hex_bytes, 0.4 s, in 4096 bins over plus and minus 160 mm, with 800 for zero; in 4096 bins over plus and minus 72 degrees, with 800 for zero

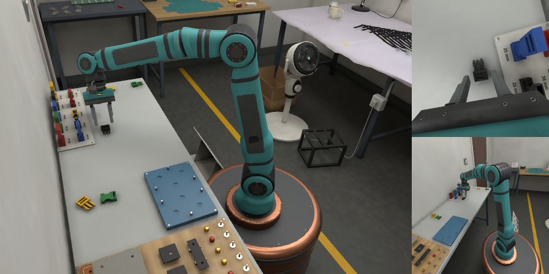R -370 745 1064, 15 92 -36, -93 0 -38, 48. Base. Camera 1632, 2 60 80, 100 -4 0

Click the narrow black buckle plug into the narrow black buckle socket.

7A77FD8D7800800800908800800800
